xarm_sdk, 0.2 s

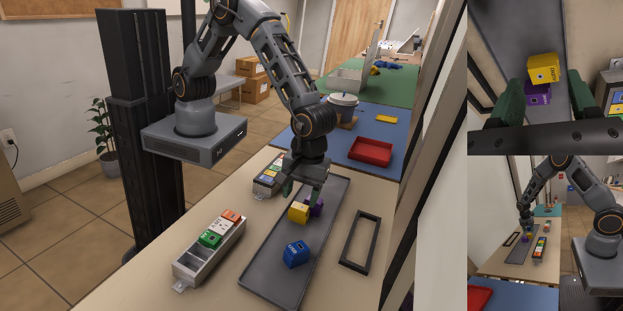R 491 -212 82, 1 0 -100, -99 10 -1, 54. Base. Camera 567 -761 481, -37 79 -49, 90 44 2
arm.set_servo_cartesian([490.9, -211.9, 82.1, -179.7, 0.0, -95.8])
arm.set_gripper_position(486)
base.move(0.0, 0.0, 0.0)

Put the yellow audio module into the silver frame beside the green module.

arm.set_servo_cartesian([490.9, -212.4, 79.9, -179.6, 0.1, -95.8])
